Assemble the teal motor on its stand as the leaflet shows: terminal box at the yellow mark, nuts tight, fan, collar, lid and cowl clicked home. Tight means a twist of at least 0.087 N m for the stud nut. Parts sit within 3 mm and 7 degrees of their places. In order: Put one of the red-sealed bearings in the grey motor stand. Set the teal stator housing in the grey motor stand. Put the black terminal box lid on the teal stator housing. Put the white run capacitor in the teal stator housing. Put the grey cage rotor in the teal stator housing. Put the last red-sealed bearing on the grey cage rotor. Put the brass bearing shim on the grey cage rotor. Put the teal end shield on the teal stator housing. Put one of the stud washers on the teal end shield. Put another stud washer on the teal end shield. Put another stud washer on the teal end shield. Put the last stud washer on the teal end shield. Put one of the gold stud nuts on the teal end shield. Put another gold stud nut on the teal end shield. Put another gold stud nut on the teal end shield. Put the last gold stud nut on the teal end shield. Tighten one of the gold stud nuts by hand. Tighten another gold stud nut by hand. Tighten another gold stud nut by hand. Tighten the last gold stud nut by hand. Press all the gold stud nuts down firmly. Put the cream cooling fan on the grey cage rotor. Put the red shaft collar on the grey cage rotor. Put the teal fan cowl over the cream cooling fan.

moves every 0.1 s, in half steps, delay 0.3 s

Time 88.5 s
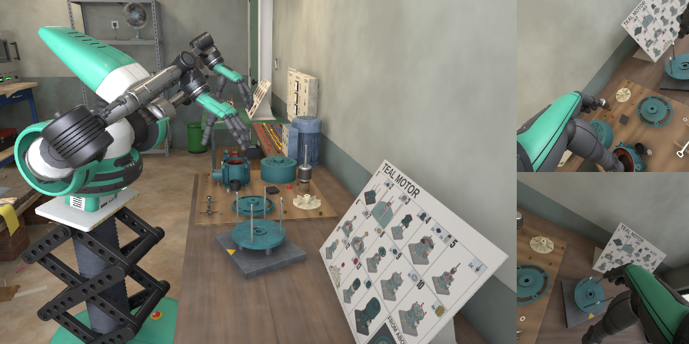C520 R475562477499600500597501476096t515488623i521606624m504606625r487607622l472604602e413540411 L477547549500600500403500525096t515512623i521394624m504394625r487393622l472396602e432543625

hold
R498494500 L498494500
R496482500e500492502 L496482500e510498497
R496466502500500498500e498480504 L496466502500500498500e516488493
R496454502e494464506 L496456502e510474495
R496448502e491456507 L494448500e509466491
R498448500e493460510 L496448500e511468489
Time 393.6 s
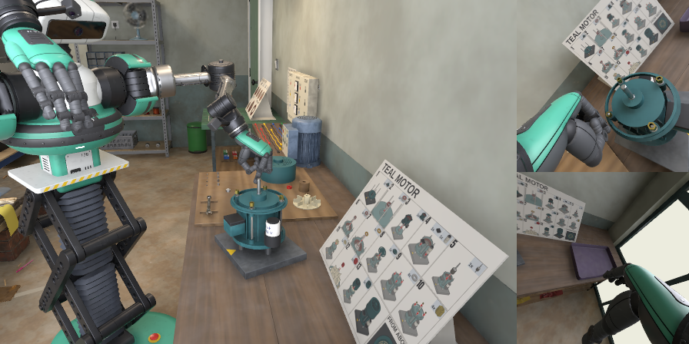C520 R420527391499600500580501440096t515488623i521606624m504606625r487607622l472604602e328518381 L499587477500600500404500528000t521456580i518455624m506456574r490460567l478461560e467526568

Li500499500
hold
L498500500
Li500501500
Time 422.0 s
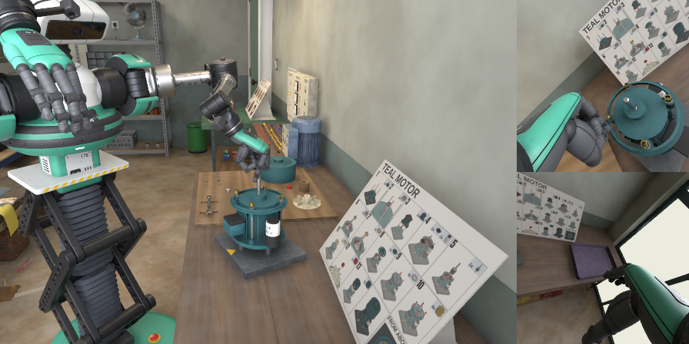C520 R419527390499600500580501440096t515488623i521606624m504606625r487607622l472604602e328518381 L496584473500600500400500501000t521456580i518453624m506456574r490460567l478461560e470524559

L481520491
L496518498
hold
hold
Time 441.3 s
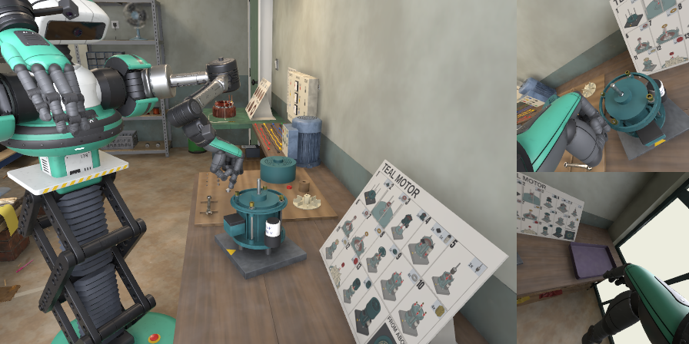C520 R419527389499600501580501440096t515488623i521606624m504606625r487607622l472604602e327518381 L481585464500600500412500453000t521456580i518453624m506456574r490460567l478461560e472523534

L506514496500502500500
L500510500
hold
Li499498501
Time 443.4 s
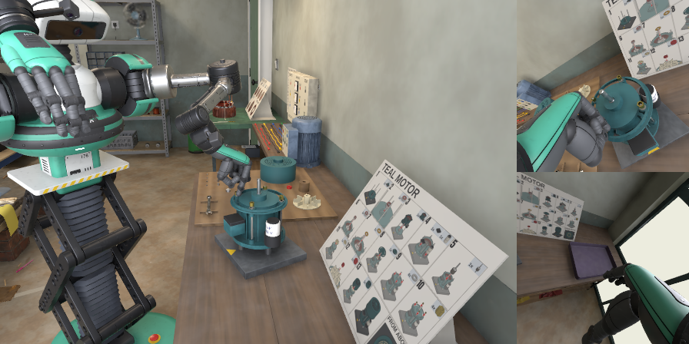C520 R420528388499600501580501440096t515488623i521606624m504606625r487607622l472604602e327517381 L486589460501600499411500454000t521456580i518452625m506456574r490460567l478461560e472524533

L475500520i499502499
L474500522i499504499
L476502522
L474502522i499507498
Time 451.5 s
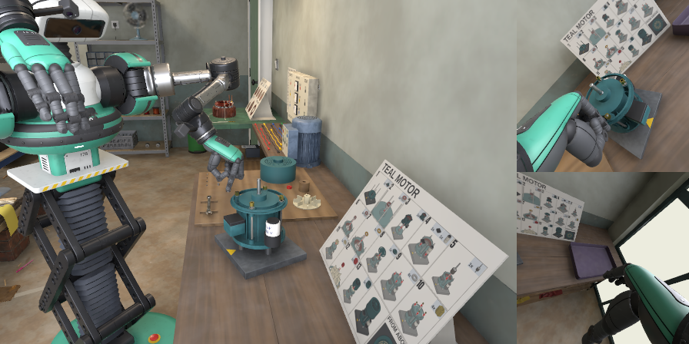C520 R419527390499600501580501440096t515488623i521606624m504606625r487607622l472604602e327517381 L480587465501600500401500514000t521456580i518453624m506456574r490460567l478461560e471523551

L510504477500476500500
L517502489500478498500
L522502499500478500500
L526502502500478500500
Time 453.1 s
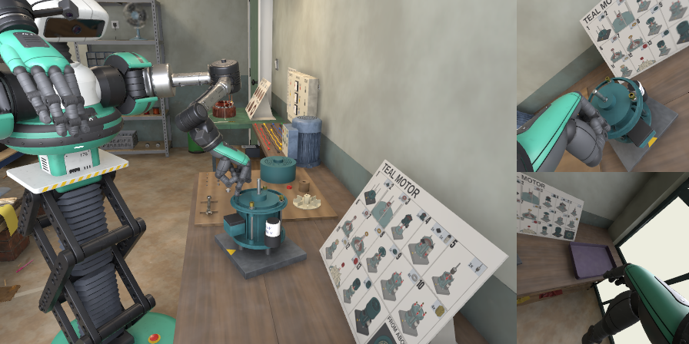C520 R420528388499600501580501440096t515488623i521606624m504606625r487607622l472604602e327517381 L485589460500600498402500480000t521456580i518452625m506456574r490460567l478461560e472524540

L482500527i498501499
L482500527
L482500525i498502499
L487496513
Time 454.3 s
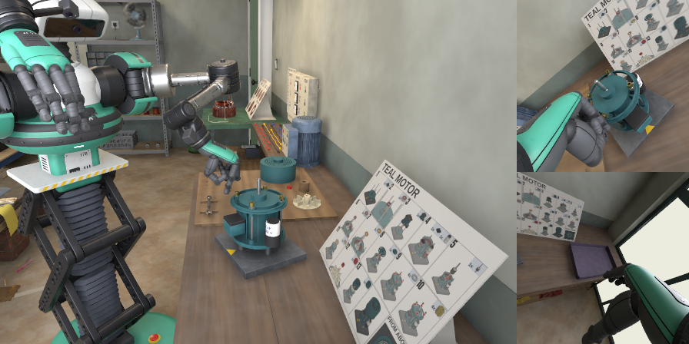C520 R419527389499600501580501440096t515488623i521606624m504606625r487607622l472604602e327517381 L478588461500600500402500479000t521456580i517452625m506456574r490460567l478461560e472524538

L502500500
hold
hold
L509502479500486500500
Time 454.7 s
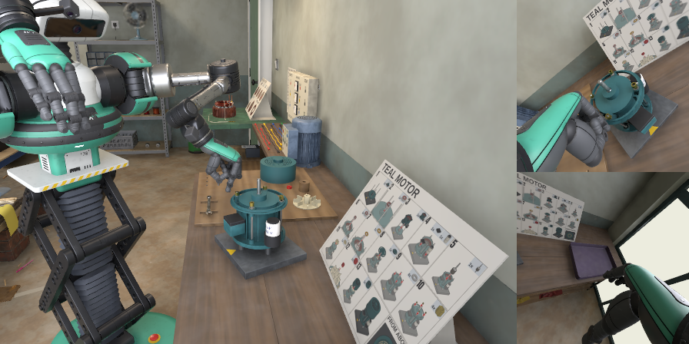C520 R419527390499600500580501440096t515488623i521606624m504606625r487607622l472604602e327517381 L479587463500600500402500479000t521456580i517452625m506456574r490460567l478461560e472524540

L521506459500470498500e496502436
L532508472502464498500e495500448
L538506501500466498500
L518502527500478500500
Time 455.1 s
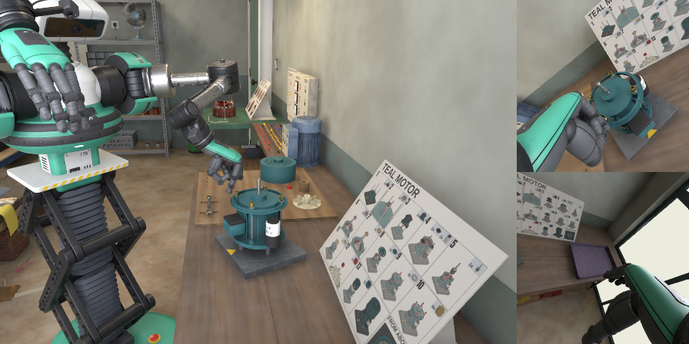C520 R419527390499600500580501440096t515488623i521606624m504606625r487607622l472604602e327517381 L480588460500600500404499472000t521456580i517452625m506456574r490460567l478461560e472524537

L491502540
L486500529
hold
hold
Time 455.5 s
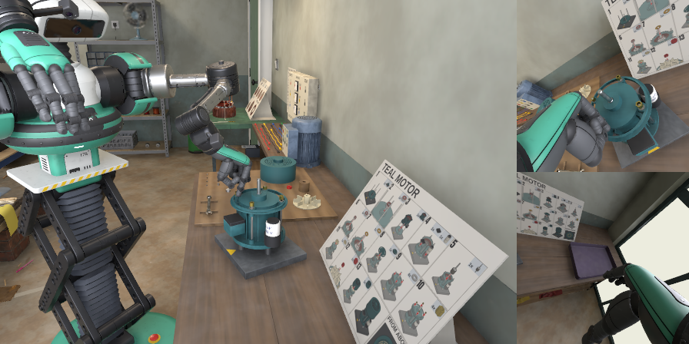C520 R419527389499600501580501440096t515488623i521606624m504606625r487607622l472604602e327517381 L486589460500600499411500454000t521456580i518452625m506456574r490460567l478461560e471525531

Li499499500
L485502519
L481500519
L477500517i498498500
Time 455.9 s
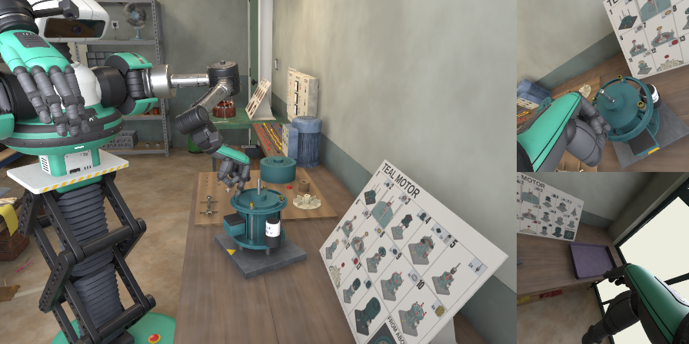C520 R420528388499600501580501440096t515488623i521606624m504606625r487607622l472604602e327517381 L486589460501600499411500454000t521456580i518452625m506456574r490460567l478461560e472525533

L475500516
hold
L477500519i498501500
L475500518i498502499
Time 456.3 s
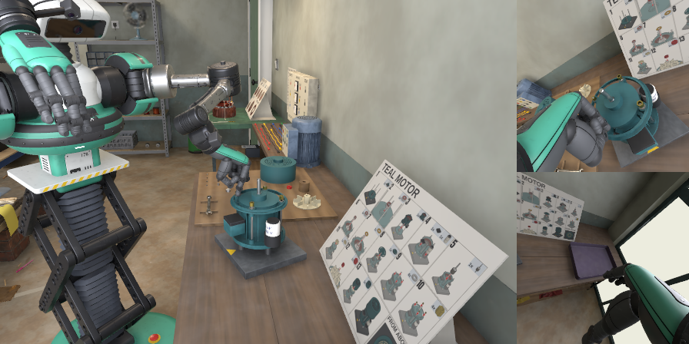C520 R420528388499600501580501440096t515488623i521606624m504606625r487607622l472604602e327517381 L485589460501600499412500453000t521456580i518451625m506456574r490460567l478461560e472525533

L473500518
L473502518i498507498
L473502518i498510497
L469502516i499512496e499494492
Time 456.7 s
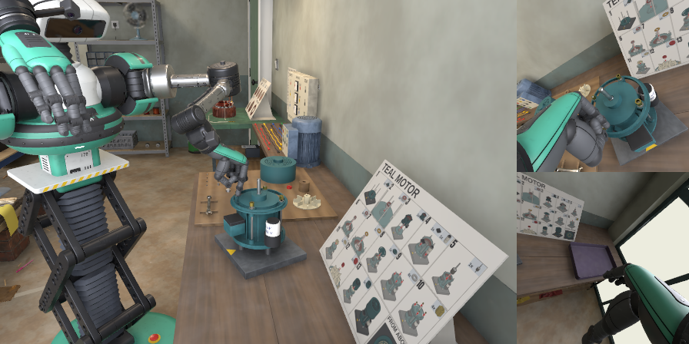C520 R420528388499600501580501440096t515488623i521606624m504606625r487607622l472604602e327517381 L484588459501600498411501454000t521456580i518445627m506456574r490460567l478461560e472525532

L465500514i499515496e497488486
L467498510i500516495e497488486
L488488495i500503499e497486488
L502494498i499498501e498486498
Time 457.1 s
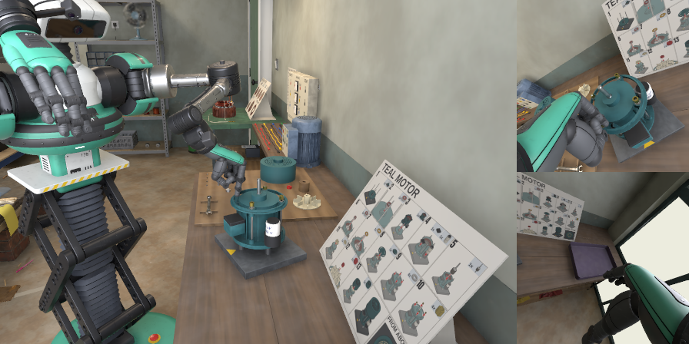C520 R420528388499600501580502440096t515488623i521606624m504606625r487607622l472604602e327517381 L481589459501600500411500454000t521456580i517448626m506456574r490460567l478461560e471524531

L509498509e501494512
L505500510
Li500499500
hold
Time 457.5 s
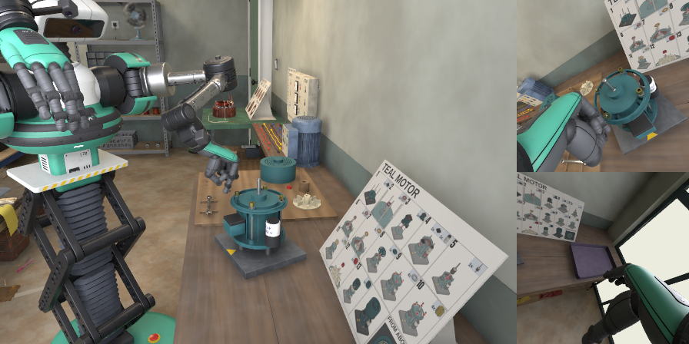C520 R419527390499600500580501440096t515488623i521606624m504606625r487607622l472604602e327517381 L478587460500600500411500454000t521456580i517454624m506456574r490460567l478461560e471521529

hold
L500500504500516500500i500501500
L502502506500532500500i500500501
L501500510500536500500
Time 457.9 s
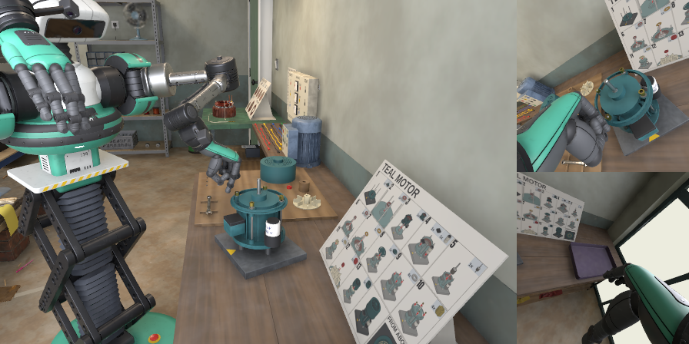C520 R419527390499600500580501440096t515488623i521606624m504606625r487607622l472604602e327517381 L479587461500600500411500454000t521456580i517452624m506456574r490460567l478461560e471522531

L499498512498536500500
L497498510498536500500
L497500508500534500500e499494538
L498500506500522500500e498494524
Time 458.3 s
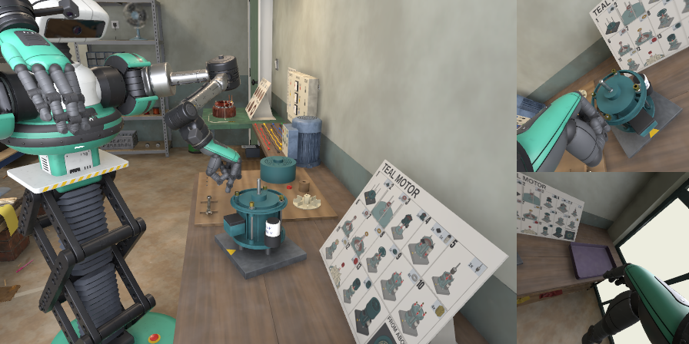C520 R419527389499600501580501440096t515488623i521606624m504606625r487607622l472604602e327517381 L479587462500600500403500474000t521456580i517453624m506456574r490460567l478461560e472521536

hold
hold
hold
L507504478500498502500
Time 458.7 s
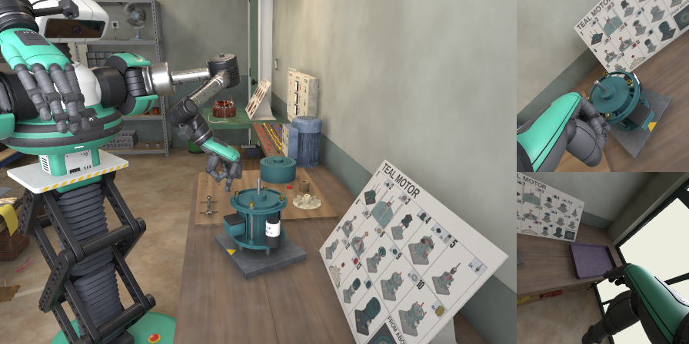C520 R419527390499600501580501440096t515488623i521606624m504606625r487607622l472604602e327517381 L479587464500600500400500494000t521456580i518453624m506456574r490460567l478461560e472520544

L515508459
L528508468
L537506492
L525504522
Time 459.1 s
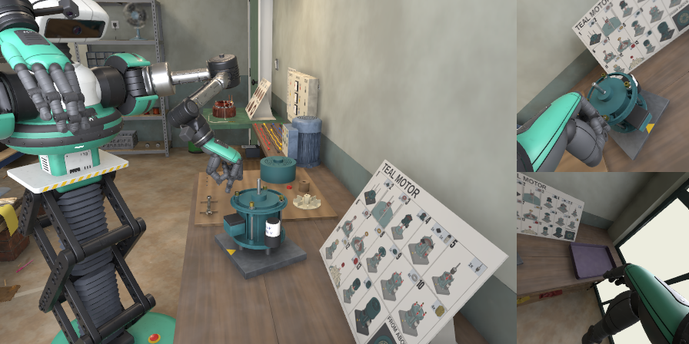C520 R419527390499600500580501440096t515488623i521606624m504606625r487607622l472604602e327517381 L480588461500600500400500493000t521456580i518453624m506456574r490460567l478461560e472520542

L505502540
L498500532
hold
hold
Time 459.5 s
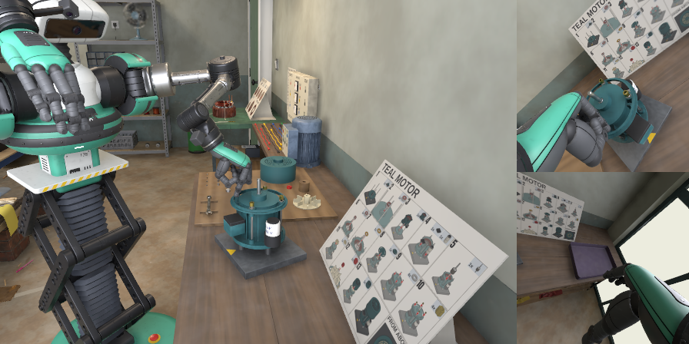C520 R419527389499600501580501440096t515488623i521606624m504606625r487607622l472604602e327517381 L485589460499600499400499494000t521456580i518453624m506456574r490460567l478461560e472522541

Li499498500
L494500526
L490500525
L488500525i498497501e500494506
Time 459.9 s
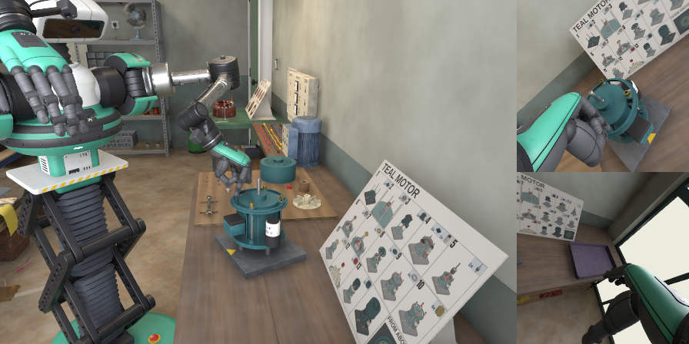C520 R419528388499600501580501440096t515488623i521606624m504606625r487607622l472604602e327517381 L485589460500600498400500494000t521456580i518453624m506456574r490460567l478461560e472522544

L486500527i498498500e498490502
L488500527e500498506
L490502527i498503499e500498506
L490504527i497504499
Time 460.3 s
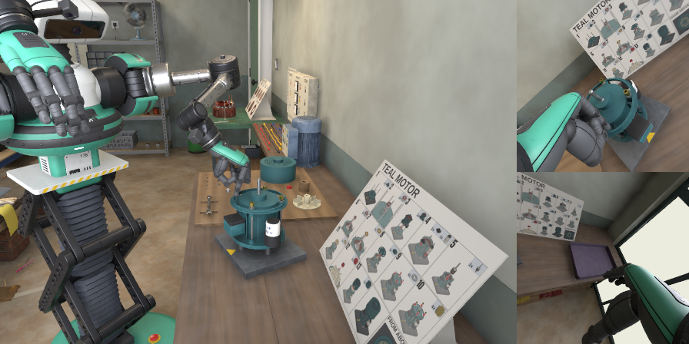C520 R419528388499600501580501440096t515488623i521606624m504606625r487607622l472604602e327517381 L484589460500600498400500494000t521456580i518450625m506456574r490460567l478461560e472521544

L488504527i497506498
L486502529i498507498
L482502529
L476500530i498509497
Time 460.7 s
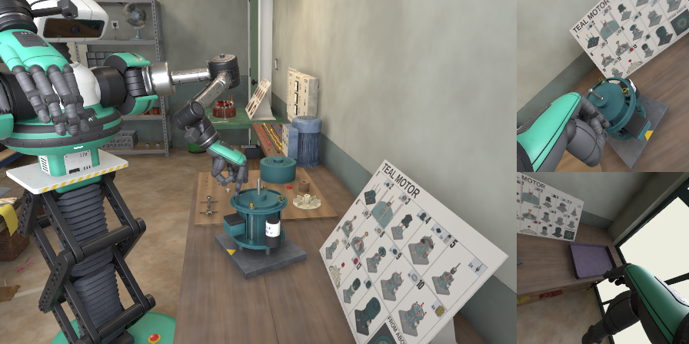C520 R419528388499600501580501440096t515488623i521606624m504606625r487607622l472604602e327517381 L483588460500600498400500495000t521456580i517444627m506456574r490460567l478461560e472521543

L472500528i499512497
L476498522i499513496
L490490499i500504499
L504494496i500499500
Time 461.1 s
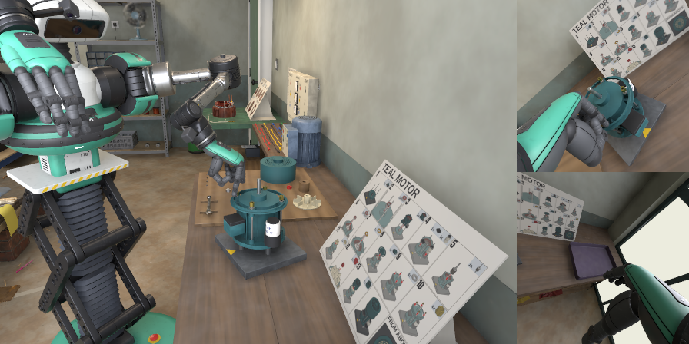C520 R420528388499600501580501440096t515488623i521606624m504606625r487607622l472604602e327517381 L480589461500600499400500495000t521456580i516448626m506456574r490460567l478461560e472521543

L512498503
L508498507
L502498506i500501500
L500498504500500500500
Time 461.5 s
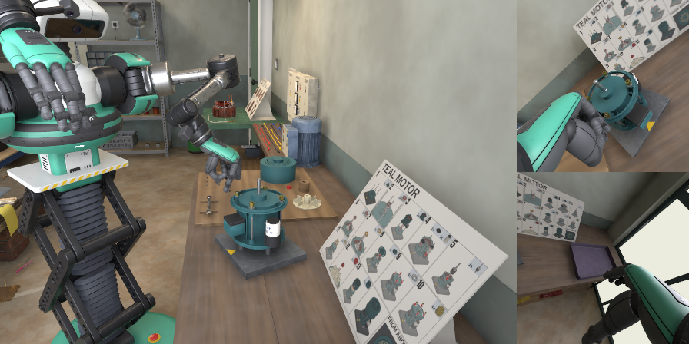C520 R419527390499600500580501440096t515488623i521606624m504606625r487607622l472604602e327517381 L479587463500600500400500493000t521456580i517454624m506456574r490460567l478461560e471520543

Li500501500
L500500498500498500500i500499500
L500500496500486500500
L498500494500474500500
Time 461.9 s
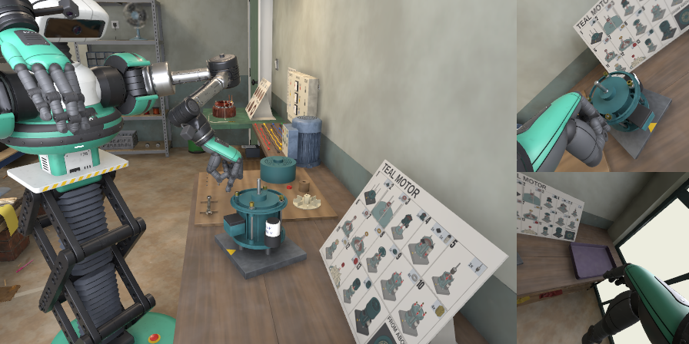C520 R419527390499600500580501440096t515488623i521606624m504606625r487607622l472604602e327517381 L479587464500600500400500493000t521456580i517453624m506456574r490460567l478461560e472520544

L498498494502470500500i500498501
L498498494502468500500i500498501
L498500494500468498500e498500466
L500500494500468498500
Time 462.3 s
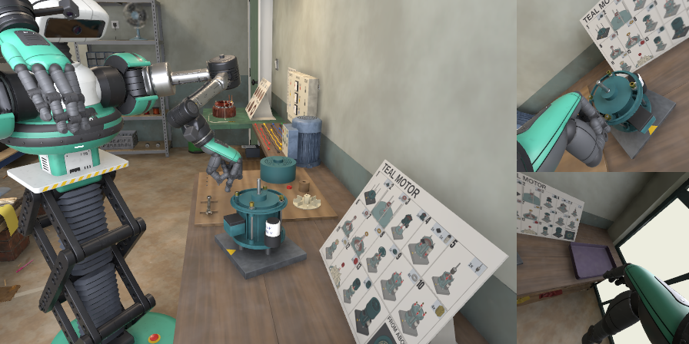C520 R419527389499600501580501440096t515488623i521606624m504606625r487607622l472604602e327517381 L479587463499600500402499480000t521456580i518455624m506456574r490460567l478461560e472521541

L500498494500468500500
L498500494500472500500e494494466
L498500496502482500500
hold
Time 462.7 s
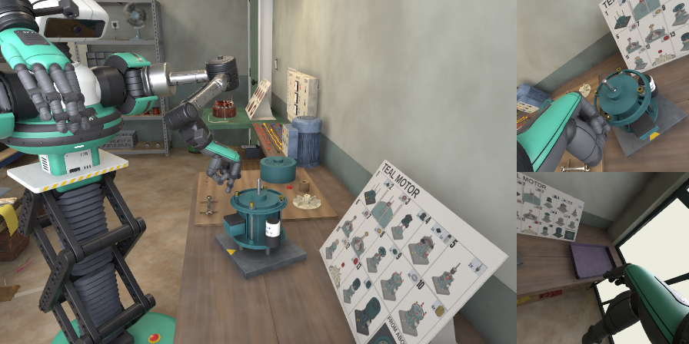C520 R419527390499600500580501440096t515488623i521606624m504606625r487607622l472604602e327517381 L479587462500600500410500457000t521456580i518453624m506456574r490460567l478461560e471521533

L500498500500500500500
hold
L502500498
L513504483
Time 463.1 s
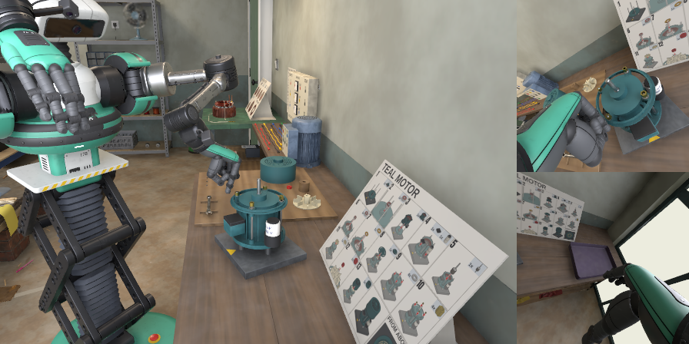C520 R419527389499600501580501440096t515488623i521606624m504606625r487607622l472604602e327517381 L479587461500600501415500447000t521456580i518453624m506456574r490460567l478461560e471521529

L526508472498500498500
L535508486
L533506512
L512504531
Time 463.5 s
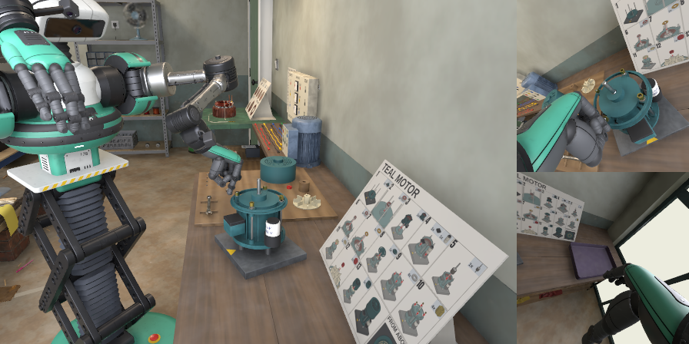C520 R419527390499600500580501440096t515488623i521606624m504606625r487607622l472604602e327517381 L481588458500600500415500448000t521456580i518453624m506456574r490460567l478461560e470521527

L487502539
L484500527i499499500e503494522
L484500523504500502500i499498501e501494512
Le500496504
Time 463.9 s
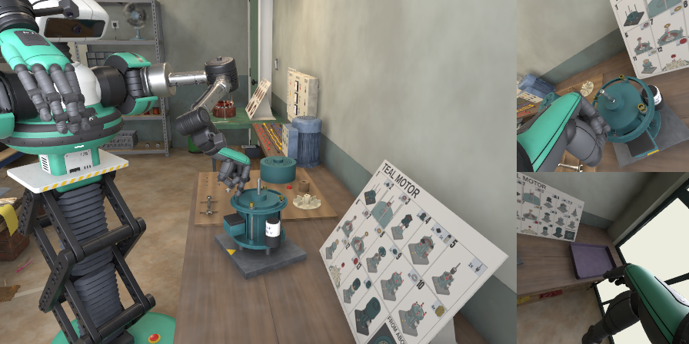C520 R419527389499600501580501440096t515488623i521606624m504606625r487607622l472604602e327517381 L486589460501600498415500448000t521456580i518454624m506456574r490460567l478461560e471522529

L484500523i499497501
L483500521i498497501
L481502519i498498500
L477500519i497498500
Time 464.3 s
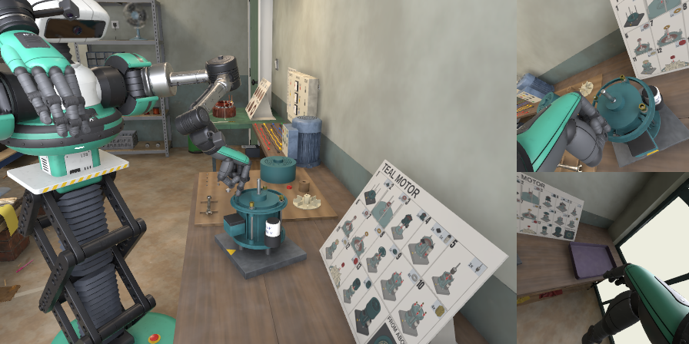C520 R420528388499600501580501440096t515488623i521606624m504606625r487607622l472604602e327517381 L485589460501600498414500448000t521456580i518453624m506456574r490460567l478461560e471521531

L475500518
L477502520i497497501
L476502522
L475502520i497498500
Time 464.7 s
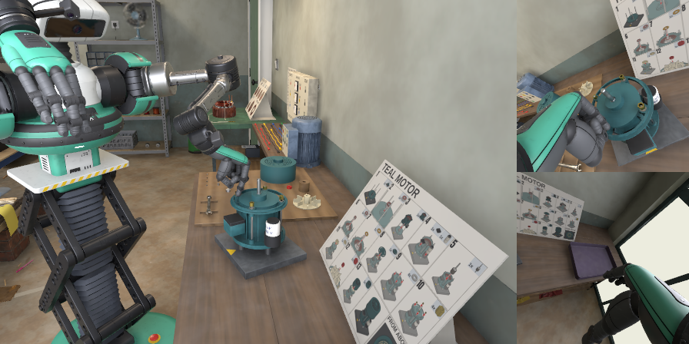C520 R420528388499600501580501440096t515488623i521606624m504606625r487607622l472604602e327517381 L485589459502600497415500448000t521456580i518449625m506456574r490460567l478461560e471521531

L473502520i498502499
L473502520
L473502520i498507498
L467502516i499509497
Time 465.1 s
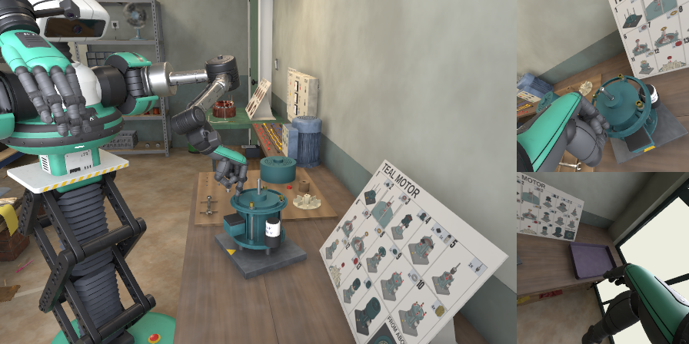C520 R420528388499600501580501440096t515488623i521606624m504606625r487607622l472604602e327517381 L484588459502600497414500449000t521456580i517445626m506456574r490460567l478461560e471521530

L463500514i499510497
L469496508i500510497
L493490491i500503499
L504496498i499500500
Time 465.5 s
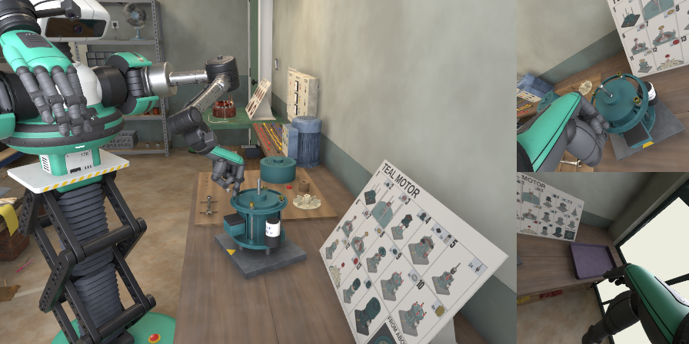C520 R420528389499600501580501440096t515488623i521606624m504606625r487607622l472604602e327517381 L480589459501600499414500449000t521456580i517450625m506456574r490460567l478461560e471521529

L507500511i500498501
L505500510i500498501
hold
L498496504i500499500
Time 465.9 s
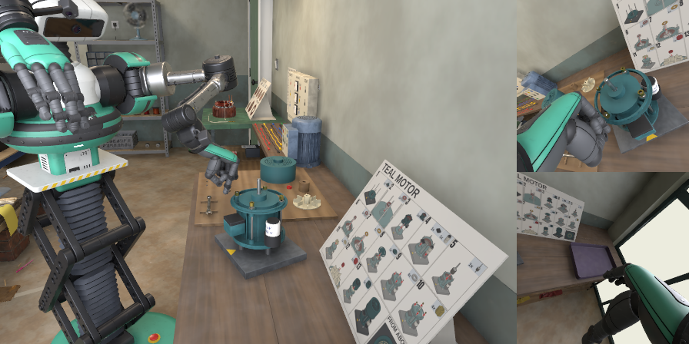C520 R419527390499600500580501440096t515488623i521606624m504606625r487607622l472604602e327517381 L478587460500600499415500448000t521456580i517454624m506456574r490460567l478461560e470521528

hold
L500500500500502500500
L502500502500516500500i499498501
L500500506502530500500i499498501
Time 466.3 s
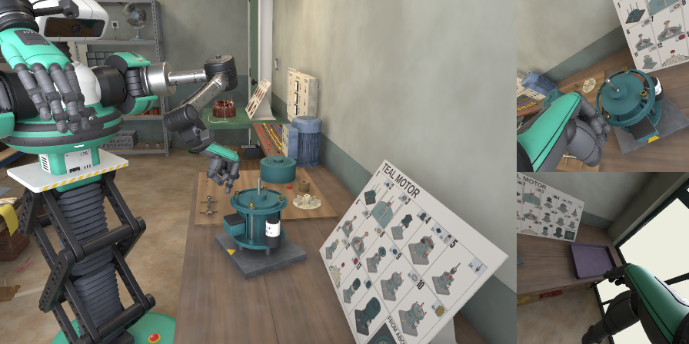C520 R419527390499600500580501440096t515488623i521606624m504606625r487607622l472604602e327517381 L478587461500600499415500448000t521456580i518454624m506456574r490460567l478461560e471521529

L497498510502536500500
L497498512500536500500
L497498510500536500500e501490538
L497500508500534502500e500490536
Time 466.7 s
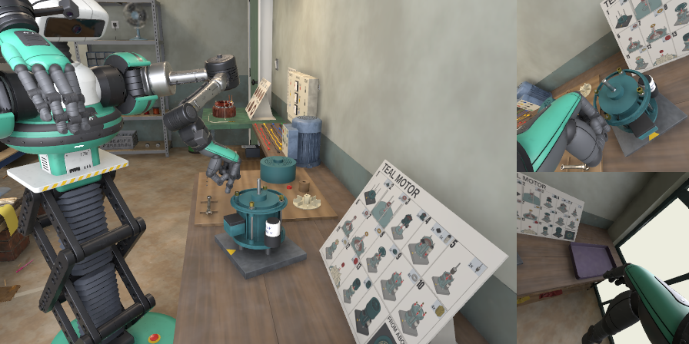C520 R419527389499600501580501440096t515488623i521606624m504606625r487607622l472604602e327517381 L479587461500600500408500461000t521456580i517453624m506456574r490460567l478461560e471520532

L500500504500520502500
hold
hold
hold
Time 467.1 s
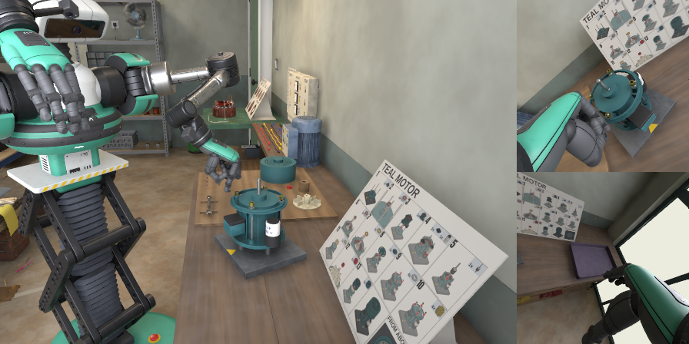C520 R419527390499600501580501440096t515488623i521606624m504606625r487607622l472604602e327517381 L478587464500600501401500486000t521456580i517453624m506456574r490460567l478461560e471519540

L507502478
L517506461498500498500
L530508472
L536508496
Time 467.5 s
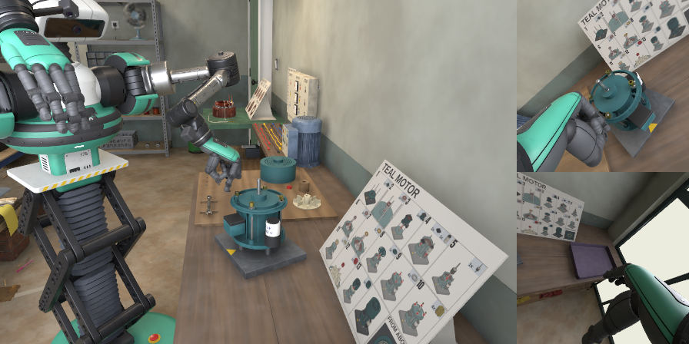C520 R419527390499600501580501440096t515488623i521606624m504606625r487607622l472604602e327517381 L479587463500600500401500486000t521456580i517453624m506456574r490460567l478461560e471519541

L522504524
L503500540
L496500532
hold
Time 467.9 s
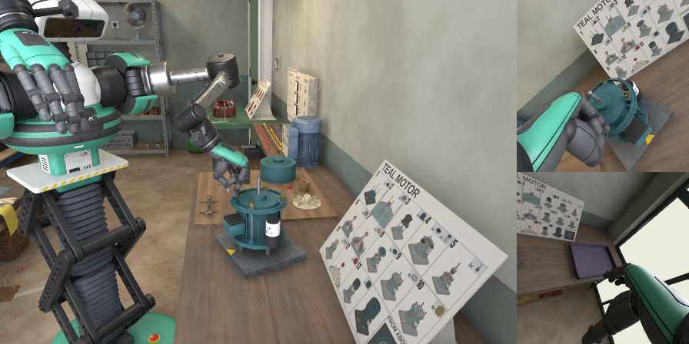C520 R419527389499600501580501440096t515488623i521606624m504606625r487607622l472604602e327517381 L485589459500600500401500486000t521456580i517453624m506456574r490460567l478461560e471520537

Li499497501
L496500528i499497501
L494500526504498502500i499496501
L490500525
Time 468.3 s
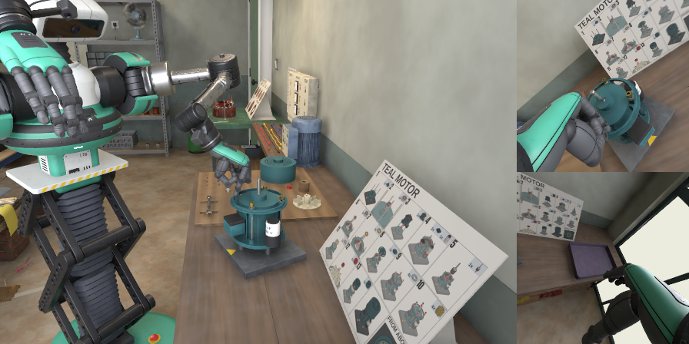C520 R419528388499600501580501440096t515488623i521606624m504606625r487607622l472604602e327517381 L485589460501600498401501487000t521456580i518454624m506456574r490460567l478461560e472520541

L488500527i498496501
L486500527i498496501
L488500527i498496501
L488500527i497498500
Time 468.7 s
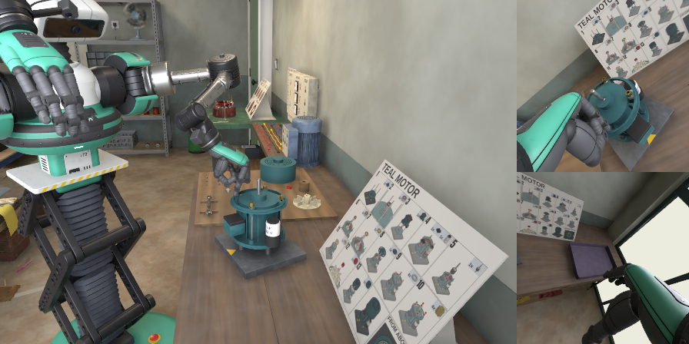C520 R419528388499600501580501440096t515488623i521606624m504606625r487607622l472604602e327517381 L484589460500600498401500487000t521456580i518453624m506456574r490460567l478461560e472520541

L486500527
L486500527i497499500e500494504
L486500527i498501500e498492500
L487494509
